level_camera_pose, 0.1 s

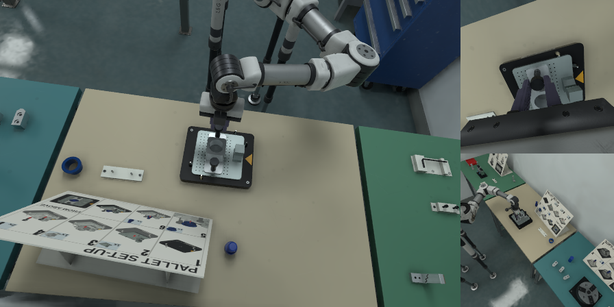R 43 670 397, 0 100 0, 99 0 -12, 25. Base. Camera 777, 10 90 42, 99 -11 0
R511668349500600500599500488025 B500500500

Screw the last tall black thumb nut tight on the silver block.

R511668349500600500580500440000
